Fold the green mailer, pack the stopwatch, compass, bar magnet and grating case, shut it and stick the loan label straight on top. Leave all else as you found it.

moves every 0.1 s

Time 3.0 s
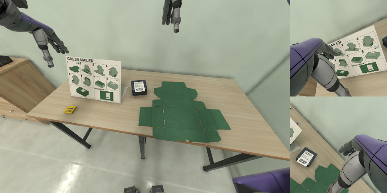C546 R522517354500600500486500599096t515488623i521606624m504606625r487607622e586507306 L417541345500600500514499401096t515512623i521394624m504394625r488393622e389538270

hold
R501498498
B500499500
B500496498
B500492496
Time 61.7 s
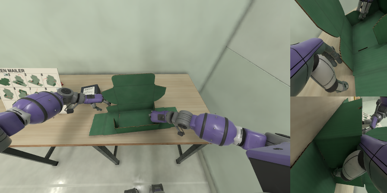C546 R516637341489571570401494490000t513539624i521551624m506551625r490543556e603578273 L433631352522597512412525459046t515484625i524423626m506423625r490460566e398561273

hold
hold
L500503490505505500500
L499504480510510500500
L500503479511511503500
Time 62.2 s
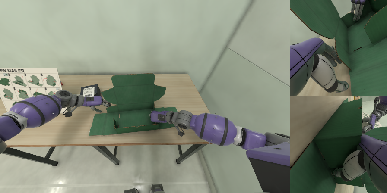C546 R516637341489571569401494490000t513539624i521551624m506551625r490543556e603578273 L433632348523596518409528468046t515484625i523423626m506423625r490460566e395562268

L504501484510510506500
L506500487508509510500
L507499488506509513500
L509497491503507515500
L511497492501504516500e494479504
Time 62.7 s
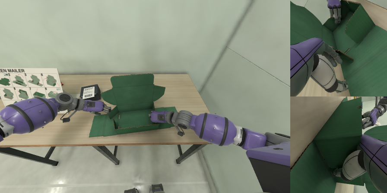C546 R516637341489571569401494490000t513539624i521551624m506551625r490543556e604578273 L435631341508596528402512487046t515484625i523423626m506423625r490460566e390557263

L511496494500502517500
L512496495499501517500i501500499
L513496495498501517500
L513497494498501517500
L514496495498500518500i500499501m501499501
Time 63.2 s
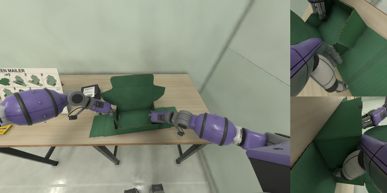C546 R516637341489571569401494490000t513539624i521551624m506551625r490543556e603578273 L440629337478594527403480489046t515484625i524423625m506424625r490460566e390547269

L517495496497500518500
L521494497497499517500e519490527
L524495498498498516500m500499500
L527495499502499510500
L528497500507500503500
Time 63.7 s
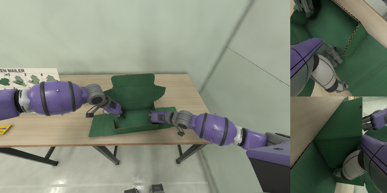C546 R516637341488571569401494490000t513539624i521551624m506551625r490543556e603578273 L450626335452584524412454488046t515484625i524422626m507423626r490460566e399543282

L525499504510501498500
L522500509511503495500
L518501513511504492500m499499499
L513502515510505491500
L509503516509505492500
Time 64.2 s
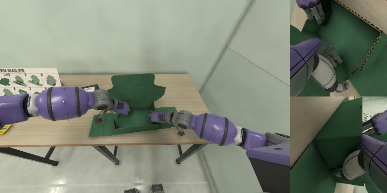C546 R516637341488571570401494489000t512539624i521551624m506551625r490543556e603578273 L461625341462582543407465485047t515484625i524422626m506423625r490460566e400548282

L506503515508504493500m500499500
L504501513505503496500
L503501510502501498500
hold
hold
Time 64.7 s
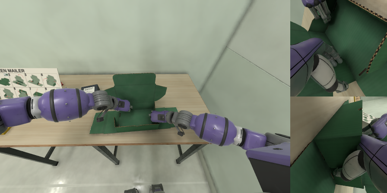C546 R516637341489571570401494490000t513539624i521551624m506550625r490543556e603578273 L464626346470581551405473486047t515484625i524422626m507422625r490460566e401550281

hold
R504512502506500500500 L497493498494500496500m499500501
R504511502508500500500 L495485495487499491500
R504511502507500500500 L493481493485499489500
L492482492485499488500
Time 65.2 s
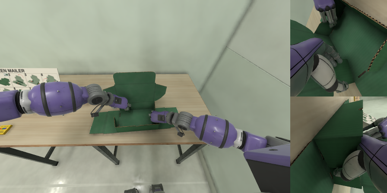C546 R516636341489568572401494490000t513539624i521551624m506550625r490543556e603580271 L463622344477588541403480489047t515484625i524422626m506422625r490460566e398543280

L486484491486498487500
L478486489489498486500
L467489486492497484500m501500500
L458493485494495483500e475508460
R505513502504500502500 L453501487495494482500e480511462
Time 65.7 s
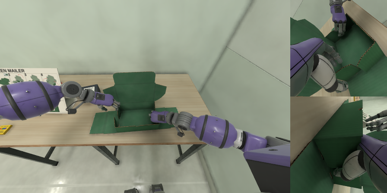C546 R516636341489568573401494490000t513539624i521551624m506550625r490543556e603580271 L449614336504598522401507485047t515484625i524422626m506422626r490460566e388544266

R505512502504500504500 L452508489496495482500e486515467
R506512502504500505500 L455515491496495482500e494518477
R506513502504500506500 L454519494496494482500
R505513502504500506500 L454521495496494483500e505526492
R505513502504500506500 L458525495496495484500e511534499
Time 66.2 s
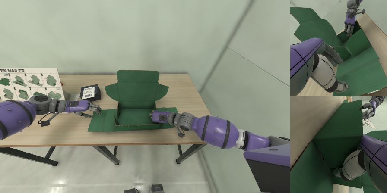C546 R517636341483567572402485491000t513539624i521551624m506550625r490543556e604578271 L424621331535592518412539474047t515484625i524422626m507422626r490460566e385555254

R505513502504499506500 L475532497498497487500e519538507
R505513502504499505500 L490538498499499492500e524537512
R504513502504500504500 L499527499499500496500
L502511500499500499500m500501500
hold
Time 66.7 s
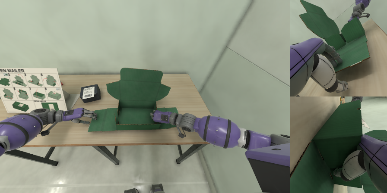C546 R517636341478567571403478491000t513539624i521551624m506551625r490543556e605577271 L418633329548586517419551471047t515484625i524422626m507422626r490460566e393569258

hold
hold
hold
L510502501m499500500
R504513502505500500500 L519502502e500505493
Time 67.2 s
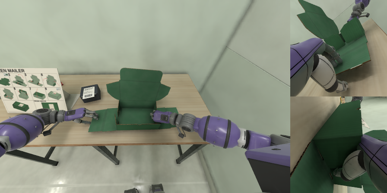C546 R517636341478567571403478491000t513539624i521551624m506551625r490543556e606577271 L421634330547586517419550471046t515484625i524422626m506423625r490460566e393569258

R503513502505500497500 L519496502e499505490
R502513502505499493500 L515489502e496501490
R501514501505499491500 L512482503
R500513502505500491500 L513477503m501500500
R501513502505500491500 L516472503
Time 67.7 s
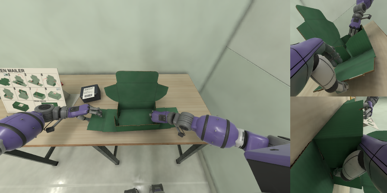C546 R517636341487568572401492490000t513539624i521551624m506550625r490543556e604578271 L429625331547587517419550470048t515486625i524422626m506423625r490460566e390568253

R502513502506500492500 L519472502500501500500
R502513502505500495500 L522475503500503502500t501497500
R503512502 L527478503499505503500
L529483503498506504500
L532485503499507504500t501497500
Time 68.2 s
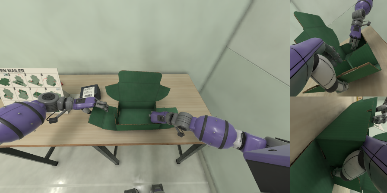C546 R516636341490567574401497489000t514539624i521552624m506549625r490543556e603580270 L442613331543589512414545476047t515485625i524422626m507423625r490460566e388563253

L533488503499508505500e505494517
L534490504498507505500e506494519
L535493504499506505500e508496519
L535497503499505505500
L536499504499504505500
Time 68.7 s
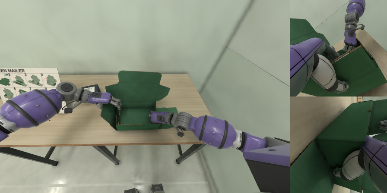C546 R516637341490567574401498489000t514539624i521552624m506549625r490543556e603580270 L458609333536593506408537485047t515485625i524422626m507423625r490460566e391561263

L536504504499502505500t500496499
L537513502499501505500
L537520501499501505500t501493500
L531527500499500505500t501492500
R499510501501502498500 L513518503t502486500
